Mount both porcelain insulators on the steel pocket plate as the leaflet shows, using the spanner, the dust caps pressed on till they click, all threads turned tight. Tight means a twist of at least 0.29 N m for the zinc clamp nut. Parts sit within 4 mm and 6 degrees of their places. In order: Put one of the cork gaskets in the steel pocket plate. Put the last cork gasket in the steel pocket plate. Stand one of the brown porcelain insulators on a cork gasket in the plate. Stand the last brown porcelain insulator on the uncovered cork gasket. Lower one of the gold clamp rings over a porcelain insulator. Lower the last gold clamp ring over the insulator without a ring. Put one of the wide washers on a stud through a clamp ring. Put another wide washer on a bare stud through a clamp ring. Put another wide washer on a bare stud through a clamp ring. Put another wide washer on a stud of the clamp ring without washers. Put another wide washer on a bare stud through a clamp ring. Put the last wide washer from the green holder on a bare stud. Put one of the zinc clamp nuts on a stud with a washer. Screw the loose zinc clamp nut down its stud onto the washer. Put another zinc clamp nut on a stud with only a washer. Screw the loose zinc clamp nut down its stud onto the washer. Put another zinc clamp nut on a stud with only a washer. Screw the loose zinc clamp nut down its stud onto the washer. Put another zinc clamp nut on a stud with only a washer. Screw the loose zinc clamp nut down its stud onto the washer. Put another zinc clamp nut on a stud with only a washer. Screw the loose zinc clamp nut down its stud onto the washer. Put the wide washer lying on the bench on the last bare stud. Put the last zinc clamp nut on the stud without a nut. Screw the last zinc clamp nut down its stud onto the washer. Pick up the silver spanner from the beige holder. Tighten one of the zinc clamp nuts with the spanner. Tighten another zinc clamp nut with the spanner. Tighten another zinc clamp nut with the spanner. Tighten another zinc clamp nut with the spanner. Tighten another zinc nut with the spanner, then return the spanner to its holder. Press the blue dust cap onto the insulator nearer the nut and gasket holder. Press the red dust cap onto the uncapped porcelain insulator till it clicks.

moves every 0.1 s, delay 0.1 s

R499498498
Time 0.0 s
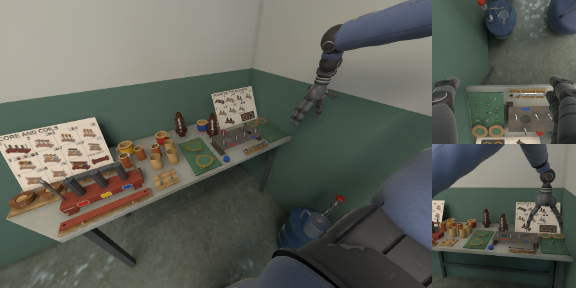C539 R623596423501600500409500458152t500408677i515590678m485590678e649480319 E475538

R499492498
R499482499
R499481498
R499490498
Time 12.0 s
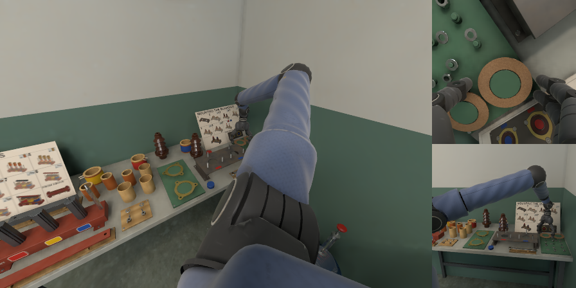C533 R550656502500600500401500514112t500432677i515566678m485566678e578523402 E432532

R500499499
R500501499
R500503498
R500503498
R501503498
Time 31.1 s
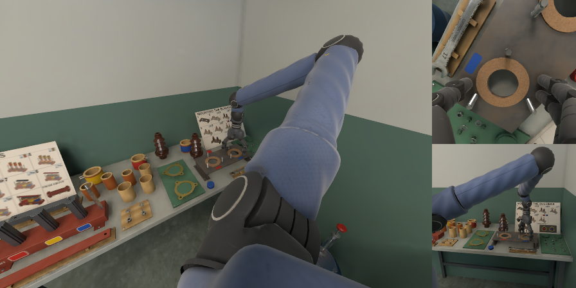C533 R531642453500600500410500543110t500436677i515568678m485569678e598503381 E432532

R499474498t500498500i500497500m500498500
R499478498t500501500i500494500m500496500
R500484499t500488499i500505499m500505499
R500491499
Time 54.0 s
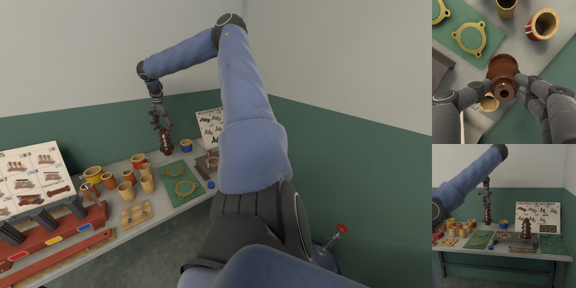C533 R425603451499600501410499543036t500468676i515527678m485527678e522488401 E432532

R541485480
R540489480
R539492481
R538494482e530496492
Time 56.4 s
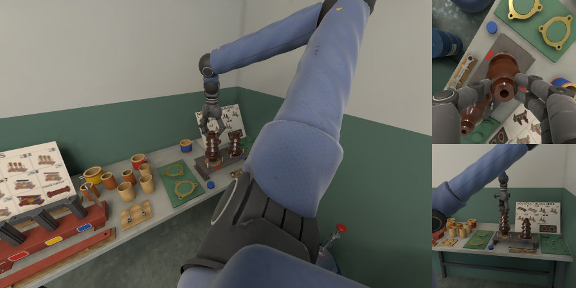C533 R495601430500600500410500543036t500468676i515527678m485527678e584479374 E432532

R501501499501500501500
R501501499
R501501498
R500501498
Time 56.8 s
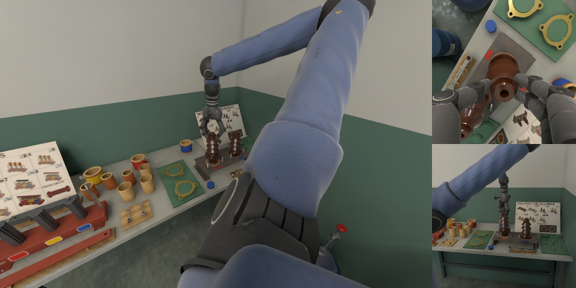C533 R496603430499600501410499543036t500468676i515527678m485527678e585480375 E432532

R500501499
R501501499
R501501499
R501502498
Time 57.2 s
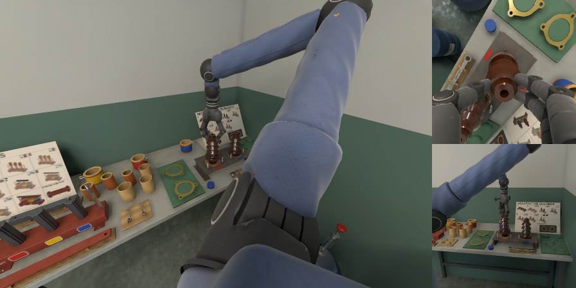C533 R496606430499600501410499543036t500468676i515527678m485527678e585481375 E432532

R501502498
R500502498
R500501499
R501501499
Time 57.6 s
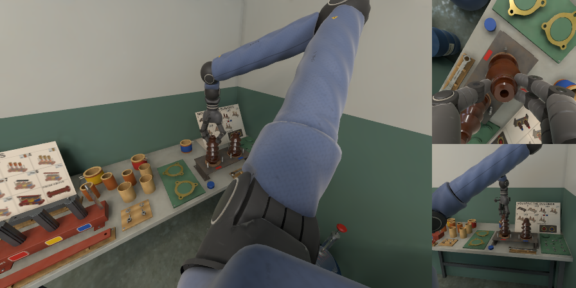C533 R495609430499600501410499543036t500468676i515527678m485527678e585483377 E432532

R501501498e498502503
R500501498e498502503
R500501498e498504504
R501502499e499505504
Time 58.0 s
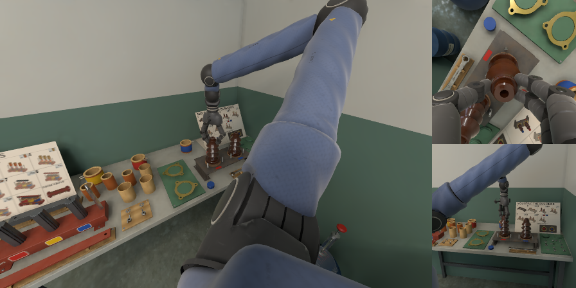C533 R495611430499600501410499543036t500468676i515527678m485527678e585483377 E432532

R501502499e499504504
R501501498e499504504
R501501498e499504504
R500501498e499505504
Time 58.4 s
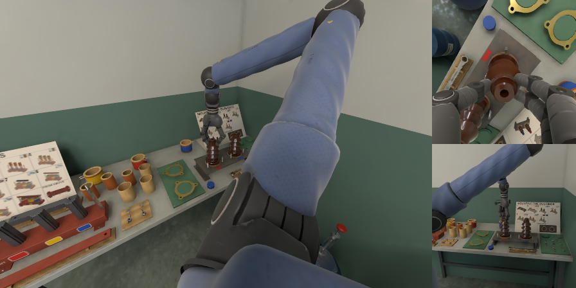C533 R496614430499600501410499543036t500468676i515527678m485527678e585485378 E432532

R500501498e499504503
R501496499e499502502
hold
hold
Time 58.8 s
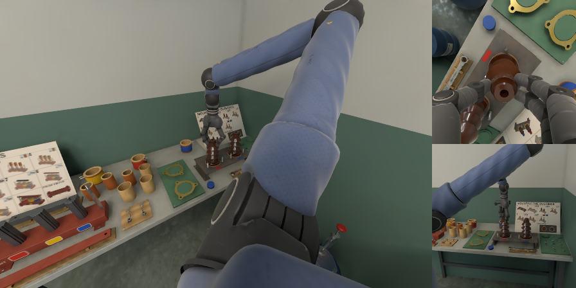C533 R496614430499600501410499543036t500468676i515527678m485527678e585485379 E432532

hold
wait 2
R500498498t500518495i500485496m500484495
Rt500504499i500496499m500496499
Rt500499500i500501500m500501500
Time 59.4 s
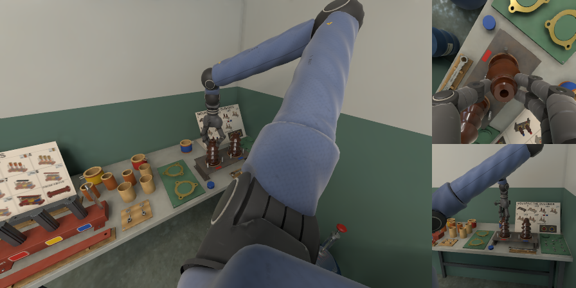C533 R496614430499600501410499543041t500466676i515529678m485529678e585485379 E432532

Rt500498500i500502500m500502500
Rt500497500i500503500m500503500
Rt500495500i500507500m500507500
Rt500490500i500511500m500512500
Rt500494500m500509500
Rt500498500
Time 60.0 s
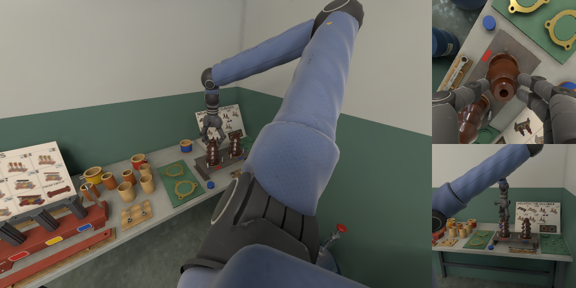C533 R496614430499600501410499543059t500458676i515538678m485539678e585485379 E432532

hold
hold
hold
R501496499
R501488499
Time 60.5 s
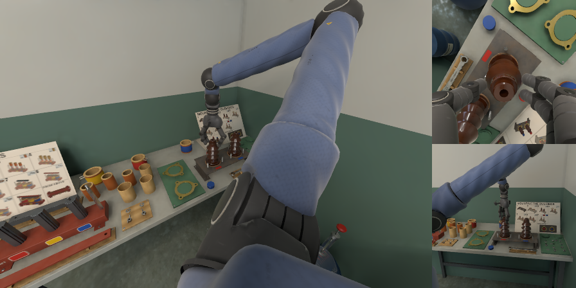C533 R496614430499600501410499543059t500458676i515540678m485540678e585485379 E432532

R500479498
R500468498
R500464498
R500469498
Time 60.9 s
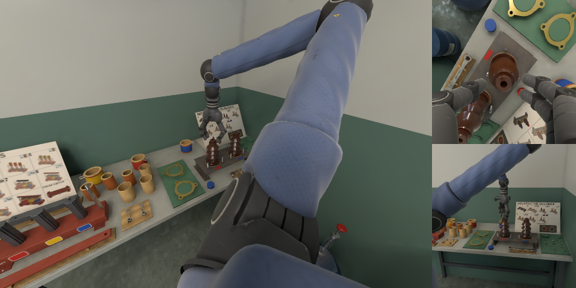C533 R496602430499600501410499543059t500458676i515540678m485540678e586479374 E432532

R500479499
R501490500
hold
hold
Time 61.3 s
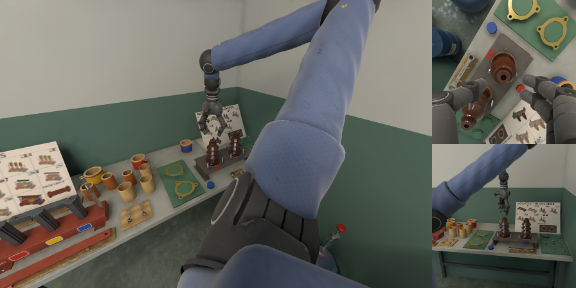C533 R496597430499600501410499543059t500458676i515540678m485540678e586477372 E432532

R500498498
hold
hold
Rt500496502i500504501m500505501
Rt500483505i500518504m500518504
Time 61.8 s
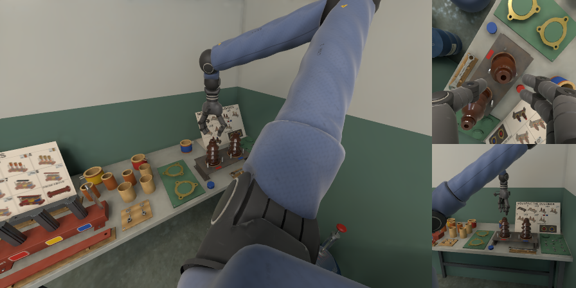C533 R496596430499600501410499543060t500458676i515541678m485540678e585477372 E432532

Rt500467504i500530503m500530503
Rt500458499i500541499m500540499
Rt500471497i500528497m500529497
Rt500484496i500520496m500520496
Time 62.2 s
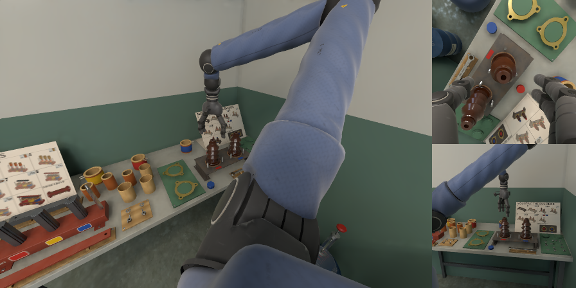C533 R496596430499600501410499543144t500415679i515582680m485582680e585477372 E432532

Rt500491497
hold
Rt500500499i500499499m500499499
R493498496500495500500t500511500i500490500m500490500
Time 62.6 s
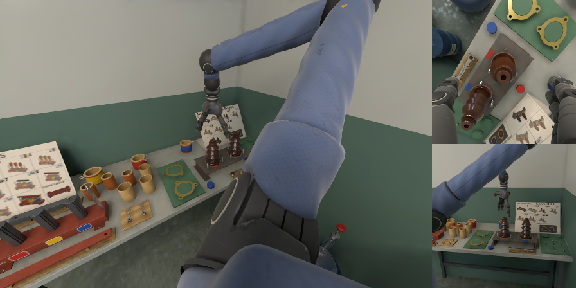C533 R496596430499600501410499543152t500408677i515590678m485589678e585477372 E432532

R483499492500488500500t500506502i500497501m500497501
R467499487500479500500t500500499i500500499m500500499e477497513
R451499482500469500500t500502499i500496499m500496499e466495517
R444499480500464500500t500503499i500496500m500496500e460495519
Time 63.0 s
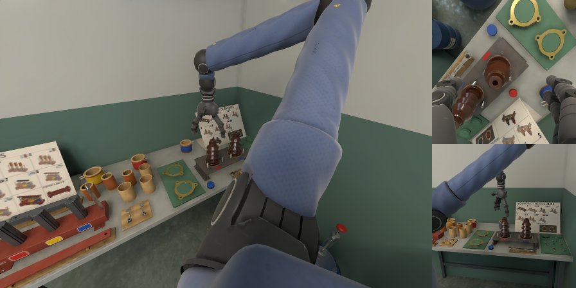C533 R481596425500600501401500513147t500414677i515584678m485583678e575475377 E432532

R444500479500464500500t500504500i500496500m500496500e462502523
R450505482500468500500t500506502i500495501m500495501e465508524
R455514487500473501500t500516504i500486503m500486503e464509522
R458523490499478501500t500501500i500499500m500498500e462510522
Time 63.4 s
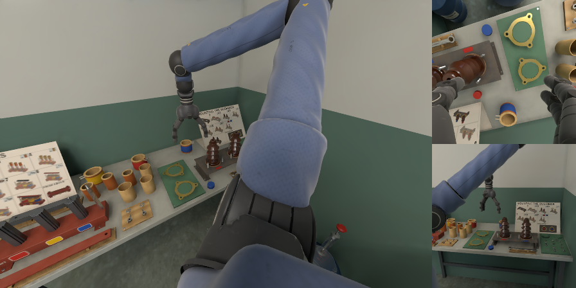C533 R459600418501600501407501463130t500423679i515576679m485575679e557475385 E432532

R465535494499488501500t500507501i500494501m500495501e465517525
R472546499t500493497i500507498m500507498e470526527
R476550502e472529527
R479549503e473529524
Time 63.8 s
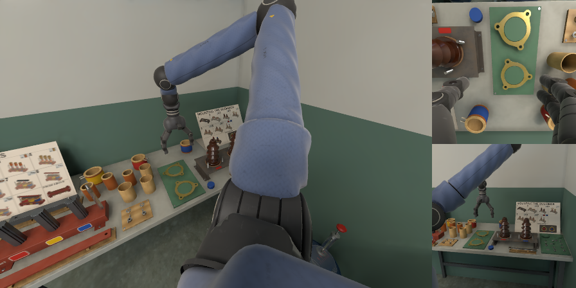C533 R445619417501600499412501453133t500422677i515577679m485577679e540483396 E432532

R479547502t500497499e472528522
R480545501e472527519
R482540501m500501500e476528518
R487531501e486529517
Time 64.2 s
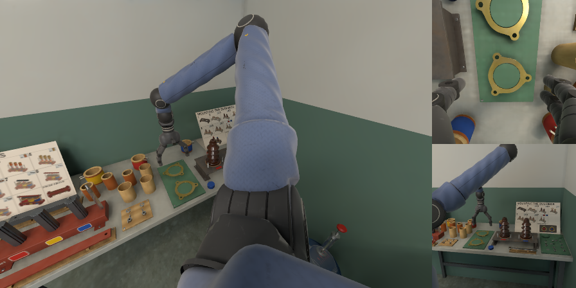C533 R437637418501600499412501453137t500419677i515579678m485579678e526493404 E432532

R492520501e492520511
R497509500e498512506
hold
hold
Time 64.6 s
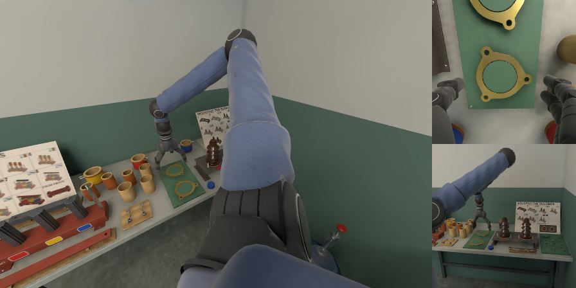C533 R434646418500600500411500454138t500419676i515579678m485580678e524498406 E432532

hold
hold
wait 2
R500499500
hold
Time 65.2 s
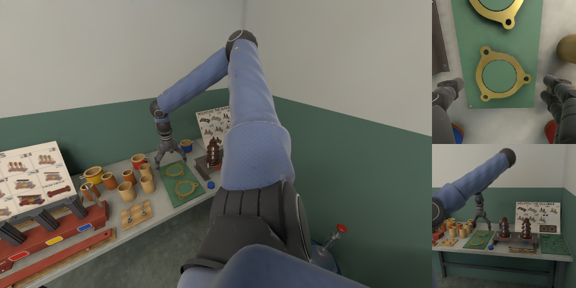C533 R433646419500600500411500454138t500419676i515579678m485580678e524498406 E432532

hold
hold
R502502498
R502507498
R503513498501501500500
